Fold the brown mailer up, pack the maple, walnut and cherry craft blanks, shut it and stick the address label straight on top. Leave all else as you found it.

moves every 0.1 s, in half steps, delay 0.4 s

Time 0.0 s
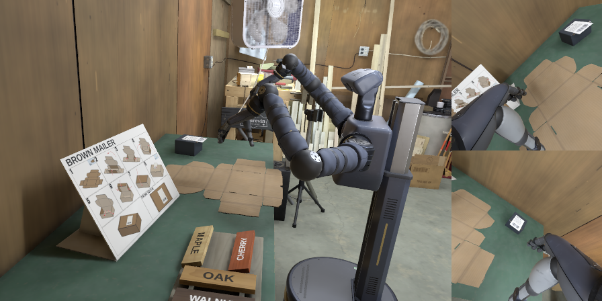C518 R548564658500600500404500529096t515488623i521606624m504606625r487607622l472604602e617545711 L514587560500600500596500471096t515512623i521394624m504394625r487393622l472396602e564581490

hold
R500496500 L500496500
R500488500e500488500 L500488500e500488500
R500476500e500474500 L500476500e500474500
R503464500e501464502 L500464500e500462500
R503454500e500458500 L502454499e498458501
R500444500e500452497 L503444500e497452503
R500450500e500454497 L501450502e498454501
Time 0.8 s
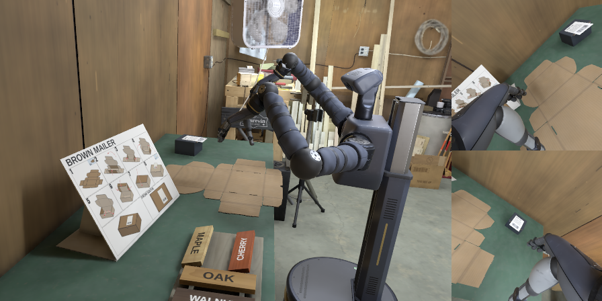C518 R548561658500600500404500529096t515488623i521606624m504606625r487607622l472604602e617543711 L514584560500600500596500471096t515512623i521394624m504394625r487393622l472396602e564579490

R500458500e500458500 L500458500e498458501
R500462500e498460501 L500460500e500460500
R500456500e500456500 L500454500e500456500
R500454500e500456500 L500454500e500456500
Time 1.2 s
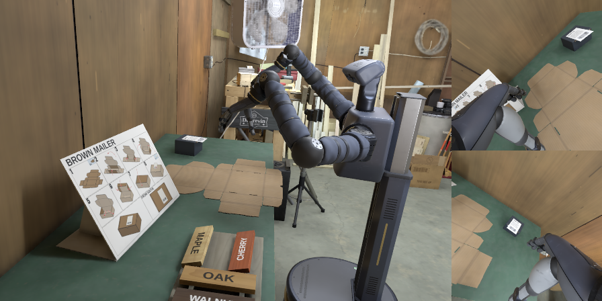C518 R548550658500600500404500529096t515488623i521606624m504606625r487607622l472604602e617533710 L514573560500600500596500471096t515512623i521394624m504394625r487393622l472396602e564569491

R500456500e500456500 L500456500e500456500
R500458500e500458500 L500458500e500456500
R500460500e500458500 L500460500e500458500
R500458500e500458500 L500458500e500458500
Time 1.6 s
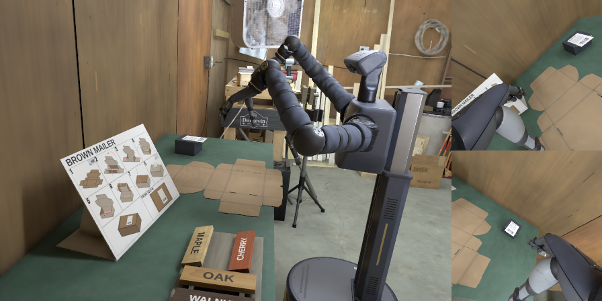C518 R548541658500600500404500529096t515488623i521606624m504606625r487607622l472604602e617524710 L514564560500600500596500471096t515512623i521394624m504394625r487393622l472396602e563560491

R500458500e500458500 L501458502e500458500
R501460502e500460500 L501460502e500458500
R500460500e500460500 L500460500e500460500
R500462500e500460500 L500462500e502460499
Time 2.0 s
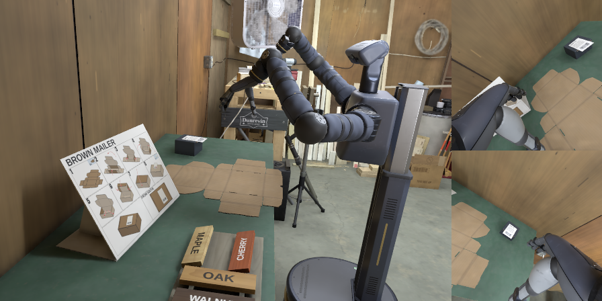C518 R548532658500600500404500529096t515488623i521606624m504606625r487607622l472604602e617514710 L514555560500600500596500471096t515512623i521394624m504394625r487393622l472396602e564550491

R500468500e500462503 L500468500e503464497
R502480499e501472504 L502480499e503474495
hold
R501498502
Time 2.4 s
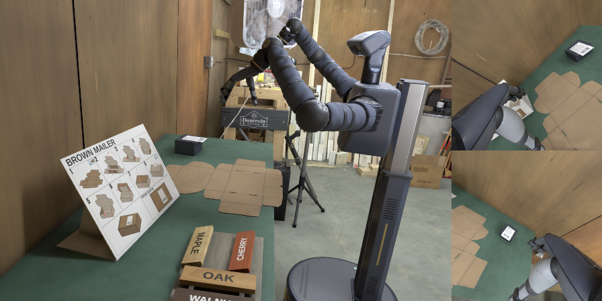C518 R548523658500600500404500529096t515488623i521606624m504606625r487607622l472604602e617506710 L514546560500600500596500471096t515512623i521394624m504394625r487393622l472396602e564541491

hold
hold
hold
hold
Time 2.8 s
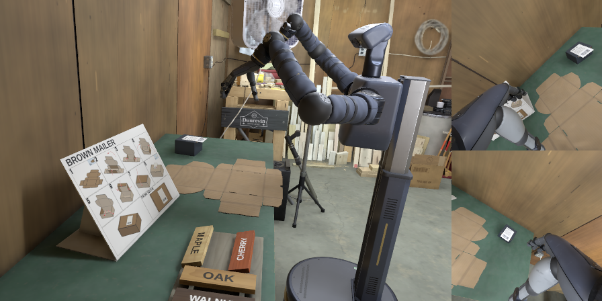C518 R548521658500600500404500529096t515488623i521606624m504606625r487607622l472604602e617502711 L514544560500600500596500471096t515512623i521394624m504394625r487393622l472396602e564538490

L500498500 B500500495
B500500487
B500500478
L501498504 B500500469
R501500504 L501498504 B500500461
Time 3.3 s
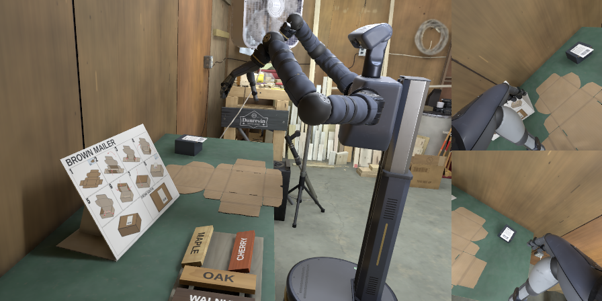C518 R548521658500600500404500529096t515488623i521606624m504606625r487607622l472604602e618502711 L514544560500600500596500471096t515512623i521394624m504394625r487393622l472396602e564538490

B500500453
L500500503 B500500447
B500500440
B500500435
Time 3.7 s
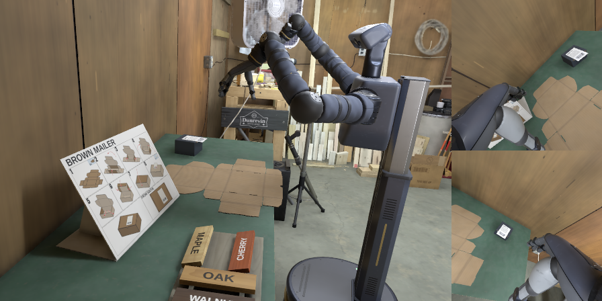C518 R553521666500600500407500536096t515488623i521606624m504606625r487607622l472604602e628502714 L512543571500600500593500464096t515512623i521394624m504394625r487393622l472396602e555538499

R504500502 B500500430
B500500425
L501498502 B500500421
B500500419
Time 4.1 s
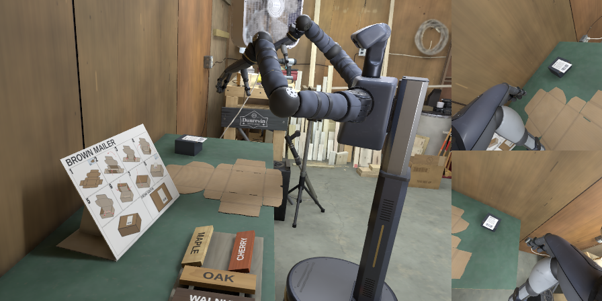C518 R566521683500600500414500551096t515488623i521606624m504606625r487607622l472604602e650502718 L510544596500600500586500449096t515512623i521394624m504394625r487393622l472396602e540538519

B500500418
B500500417
B500500417
B500500419
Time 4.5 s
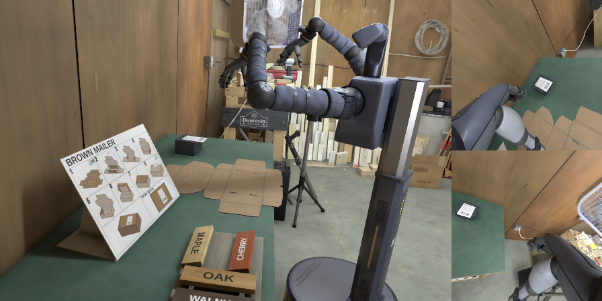C518 R589521701500600500428500569096t515488623i521606624m504606625r487607622l472604602e679502716 L514543630500600500572500431096t515512623i521394624m504394625r487393622l472396602e525538549

B500500421
B500500423
B500500427
B500500432
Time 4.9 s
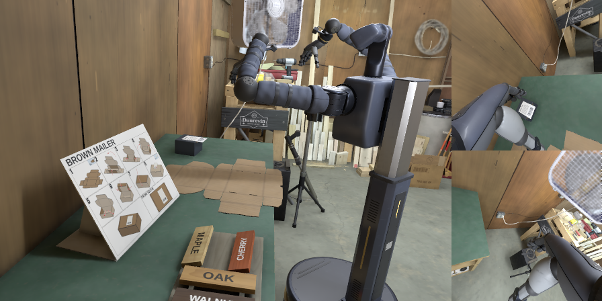C518 R618521715500600500447500585096t515488623i521606624m504606625r487607622l472604602e708502707 L527543664500600500553500415096t515512623i521394624m504394625r487393622l472396602e518538583

B500500438
L500500497 B500500444
B500500452
R497498500 B500500459
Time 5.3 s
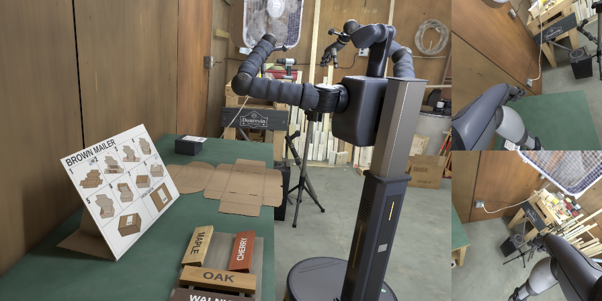C518 R646521721500600500468500595096t515488623i521606624m504606625r487607622l472604602e732502694 L546543692500600500532500405096t515512623i521394624m504394625r487393622l472396602e519538614

B500500466
L496500498 B500500474
B500500483
R497500500 B500500492
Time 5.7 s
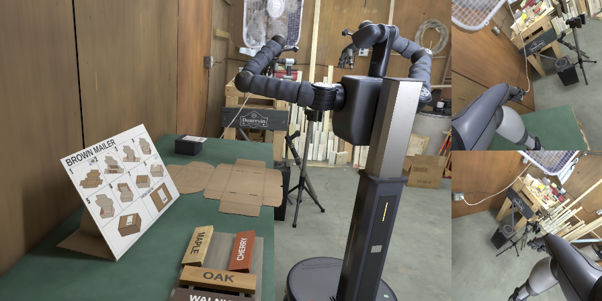C518 R666521721500600500483500599096t515488623i521606624m504606625r487607622l472604602e746502682 L564543708500600500517500401096t515512623i521394624m504394625r487393622l472396602e523538634

B495500498
B482500501
B467500501
B455500501
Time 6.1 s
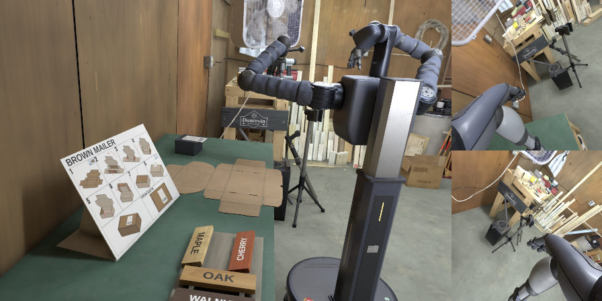C518 R675521721500600500490500600096t515488623i521606624m504606625r487607622l472604602e750502677 L572543714500600500510500400096t515512623i521394624m504394625r487393622l472396602e526538641

L503492482 B446500501
B443500501
B445500500
B452500500
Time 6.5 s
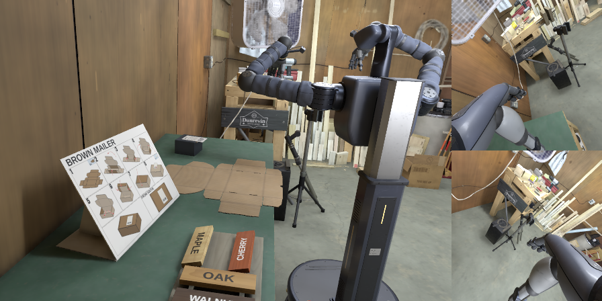C518 R675521713500600499490501600096t515488623i521606624m504606625r487607622l472604602e751502664 L572544706500600499510499400096t515512623i521394624m504394625r487393622l472396602e527538629

B463500500
B478500500
B492500501
B499500506
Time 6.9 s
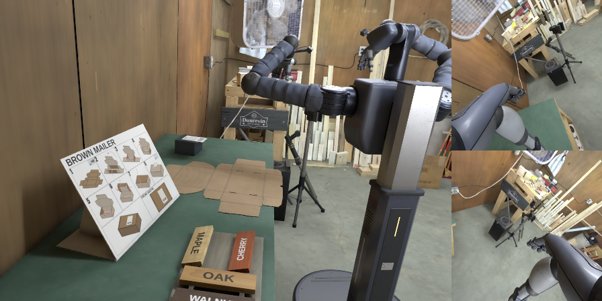C518 R678520687500600500490500600096t515488623i521606624m504606625r487607622l472604602e754502641 L575543680500600500510500400096t515512623i521394624m504394625r487393622l472396602e529538605

B501500514
L498500501 B501500523
R496496493 B500500530
L496496493 B500500538
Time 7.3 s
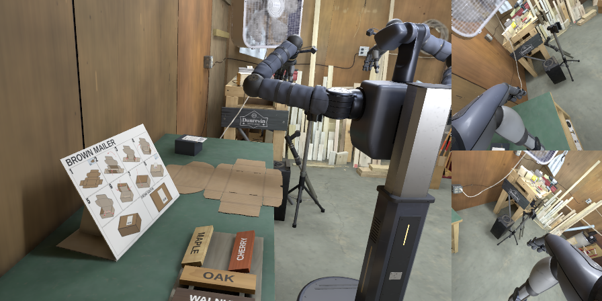C518 R678520678500600500490500599096t515488623i521606624m504606625r487607622l472604602e754502636 L575543672500600501510501401096t515512623i521394624m504394625r487393622l472396602e529538599

B500500545
B500500552
R498502501 L498502501 B500500558
B500500564
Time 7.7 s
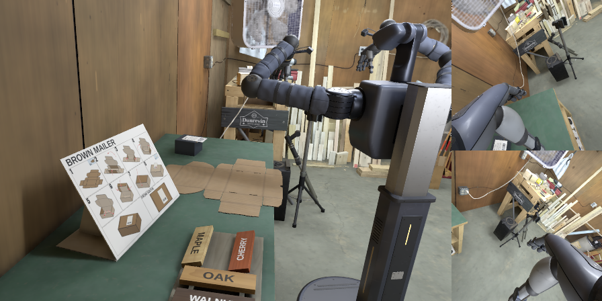C518 R669521680500600500483500598096t515488623i521606624m504606625r487607622l472604602e746502644 L567543666500600500517500402096t515512623i521394624m504394625r487393622l472396602e526538587

B500500569
R497498497 B500500573
B500500577
L500500500 B500500580
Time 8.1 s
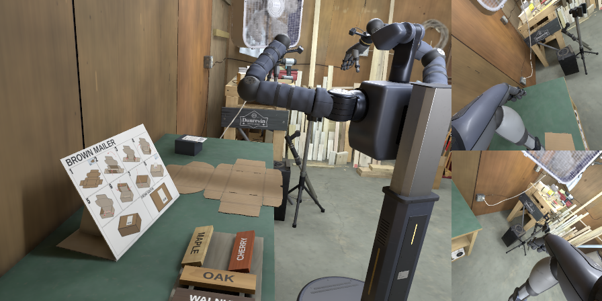C518 R648521680500600500467500594096t515488623i521606624m504606625r487607622l472604602e729502657 L549543649500600500533500406096t515512623i521394624m504394625r487393622l472396602e522538563

B500500582
B500500583
B500500584
B500500584
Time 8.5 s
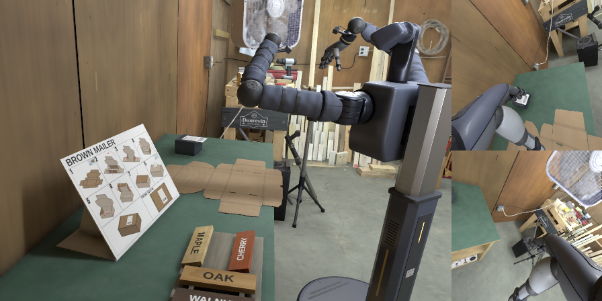C518 R616521672500600500444500583096t515488623i521606624m504606625r487607622l472604602e704502669 L529543617500600500556500417096t515512623i521394624m504394625r487393622l472396602e523538531

B500500582
B500500580
B500500578
B500500575
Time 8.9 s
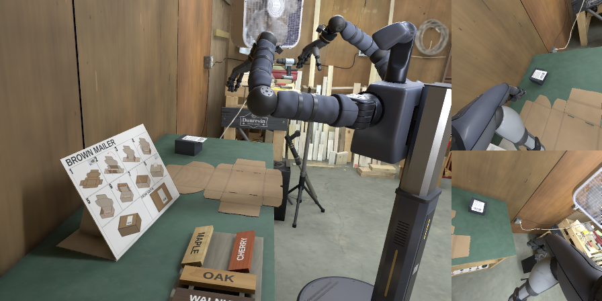C518 R591521659500600500427500569096t515488623i521606624m504606625r487607622l472604602e673502676 L518543586500600500573500431096t515512623i521394624m504394625r487393622l472396602e533538497

B500500571
B500500565
R501500502 B500500560
B500500554
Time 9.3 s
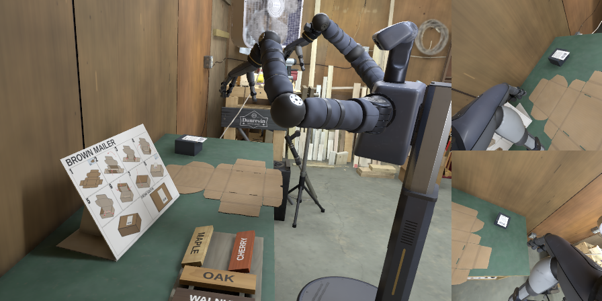C518 R568521639500600500413500550096t515488623i521606624m504606625r487607622l472604602e644502675 L514543551500600500587500450096t515512623i521394624m504394625r487393622l472396602e550538469

R503500503 B500500547
B500500539
L500500503 B500500532
B500500525
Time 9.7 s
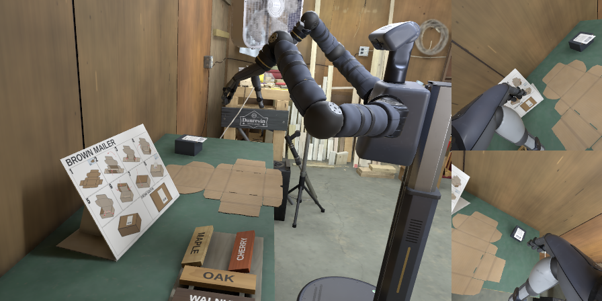C518 R554521620500600500405500532096t515488623i521606624m504606625r487607622l472604602e622502670 L517543523500600500595500468096t515512623i521394624m504394625r487393622l472396602e567538450

B500500517
R501500504 L501500504 B500500508
hold
L500498503
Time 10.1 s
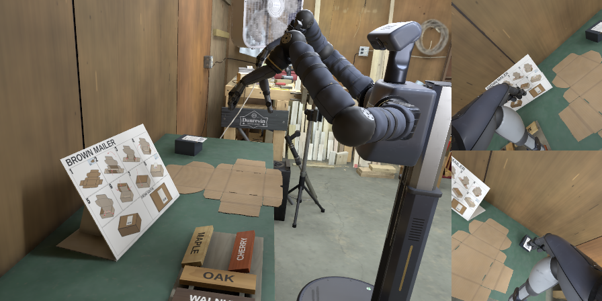C518 R547521607500600500402500521096t515488623i521606624m504606625r487607622l472604602e611502665 L522543507500600500598500479096t515512623i521394624m504394625r487393622l472396602e578538441

hold
hold
hold
Lt501500500i500499500
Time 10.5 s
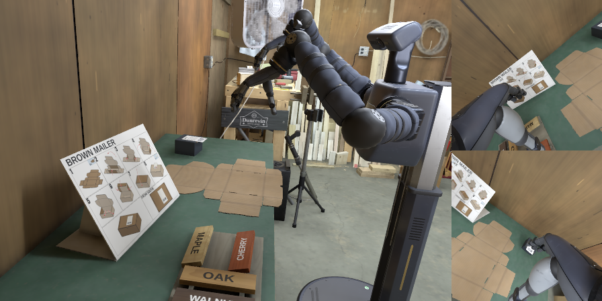C518 R546521605500600500402500519096t515488623i521606624m504606625r487607622l472604602e609502665 L523544504500600500598500481096t515512623i521394624m504394625r487393622l472396602e580538440

Lt520488503i501493497m500496500r500499500
Lt550458495i502483492m500486497r499491497l499498499
Lt559429477i504468479m500466488r498484494l495492495
Lt534411458i505470478m500466485r496471483l491486489
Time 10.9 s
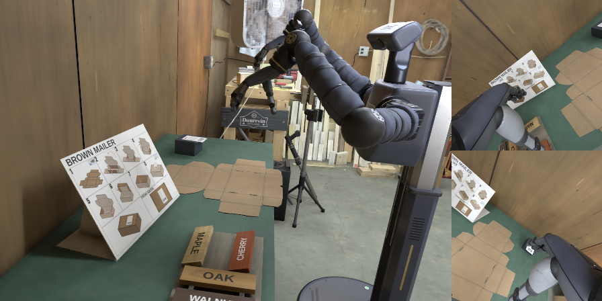C518 R546521605500600500402500519096t515488623i521606624m504606625r487607622l472604602e609502665 L522543504500600500598500481096t515512623i521394624m504394625r487393622l472396602e579538440

Lt494421456m500472482l490485486
Lr497485489l493490490
Lt482481490m501492493l496494493
Lt492498501i501501501m500508507r500501501l499498498
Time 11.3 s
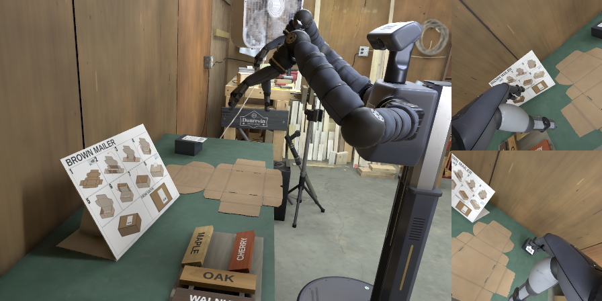C518 R546521605500600500402500519096t515488623i521606624m504606625r487607622l472604602e609502665 L522543504500600500598500481076t574461612i524372612m504369619r486381617l469391599e579538440

Lt494508510i502512510m500554523r502533517l501511509
Lt488515516i502521515m501600500r505583507l508551518
Lt480519515i502524515m501596452r507597465l515580492
Lt479515509i501515508m500556442r505565439l515568458
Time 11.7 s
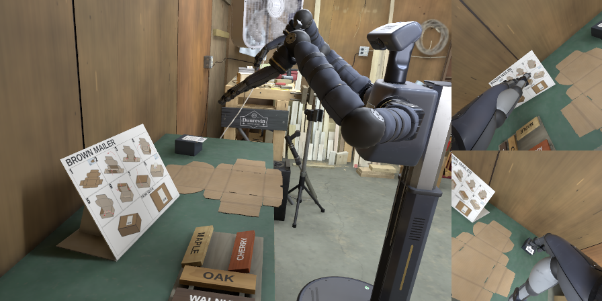C518 R546521605500600500402500519096t515488623i521606624m504606625r487607622l472604602e609502665 L522543504500600500598500481029t559399576i527361602m504348604r483361604l460378587e579538440

Lt487509503r502520449l513532451
Li500505501
Li500498498m500499494r500499495l500500492
Rt501500500i500501500 Li500496497r500500498l500500498
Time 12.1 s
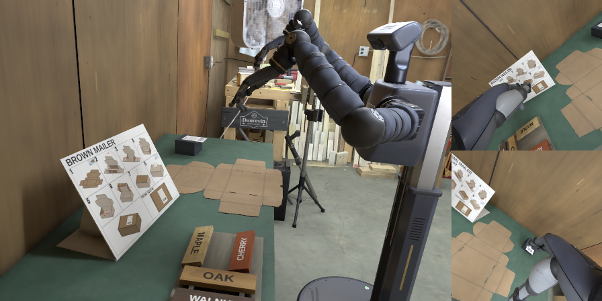C518 R546521605500600500402500519096t515488623i521606624m504606625r487607622l472604602e609502665 L522543504500600500598500481000t542415593i529387621m505458589r489457595l468449596e579538440

Rt520512503i501507497m500504500r500501500 Li501494497
Rt550542495i502517492m500514497r499509497l499502499 Li501495497
Rt559571477i504532479m500534488r498516493l495508495 Lt499501500i501496497
Rt534589458i505530478m500534485r496530483l491514489 Li500496497
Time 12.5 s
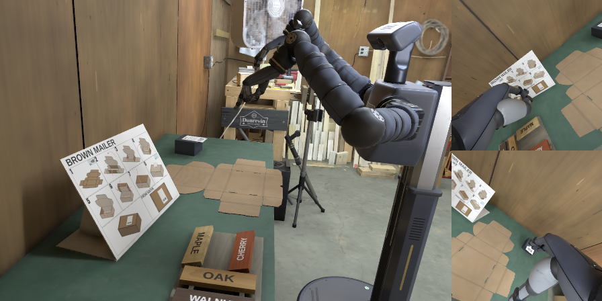C518 R546521605500600500402500519096t515488623i521606624m504606625r487607622l472604602e609502665 L522543504500600500598500481000t533421595i528396625m505460566r490463560l478463556e579538440

Rt494579455m501528482r496523485l490515486 Li500496497
Rr497519484l493510490
Rt482519489m500508493r499508492l496506493 Li501496497
Rt494502501i501499501m500492507r500503497l499502497
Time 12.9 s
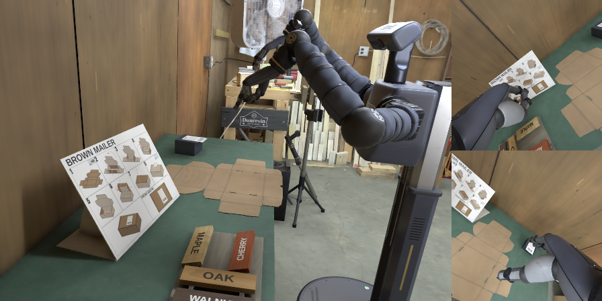C518 R546521605500600500402500519076t573539612i524628612m504631619r486619617l469609599e609502665 L522543504500600500598500481000t533422595i528394624m505460564r490463559l478463555e579538440

Rt495492510i502488510m500445523r501475516l501489509
Rt489485516i502479515m501399500r505420515l508449518
Rt479481515i502480513m501405456r507399475l515420492
Rt480485509i501484508m499445441r506427441l515432458
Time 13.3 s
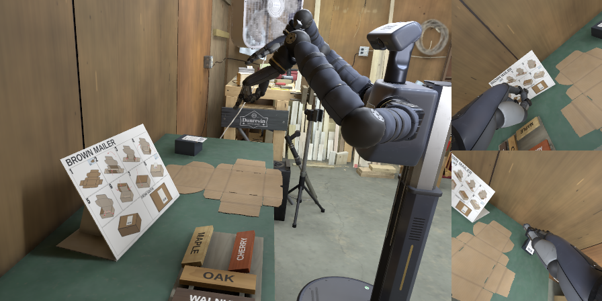C518 R546521605500600500402500519029t559602575i527639602m504652604r483643600l460622587e609502665 L522543504500600500598500481000t532422595i528394624m505460564r490463559l478463555e579538440

Rt486491504i500493502m500486461l513468451
Rt494497499i500495501
Rt498498500i500498500m500500494
R500506503t500499501i501503498m500501495l500500498 L498506504500504500500
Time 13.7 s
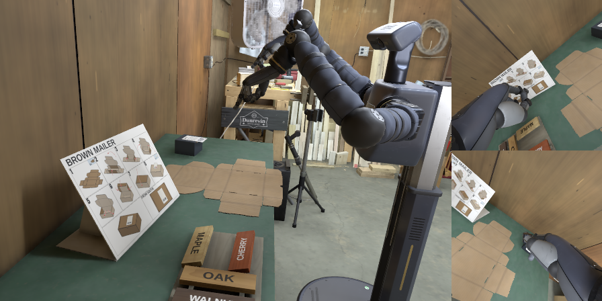C518 R546521605500600500402500519000t542585593i529615620m505544591r489547600l468551596e609502665 L522543504500600500598500481000t532422595i528394624m505460564r490463559l478463555e579538440

R495532510503498500500t500499501 L495528522499514498500
R490562519507498502500t500499500 L491554539495526497500
R484582527508496503500i500505497 L488568550493534495500
R482592531508496503500 L486572554495538497500
